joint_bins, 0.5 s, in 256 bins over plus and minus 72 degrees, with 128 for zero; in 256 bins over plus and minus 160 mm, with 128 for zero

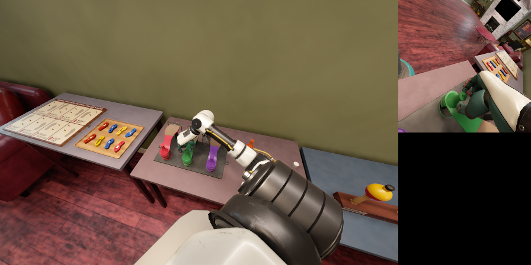R joints 5 41 107 69 -82 -45, 416 -316 150, 0 0 -100, 51 86 0, 17, tips 15 24 125, 15 69 126, 7 43 74, -10 40 66, -22 39 59. Torso joints 434. Base. Head -44 46. Camera 50 -61 758, 50 -48 -73, -69 -72 0

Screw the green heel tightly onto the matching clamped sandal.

128 128 128 128 128 128 0 128 134 128 129 120 128 128 128 128 128 128 128 128 128 128 128 128 128 128 128 128
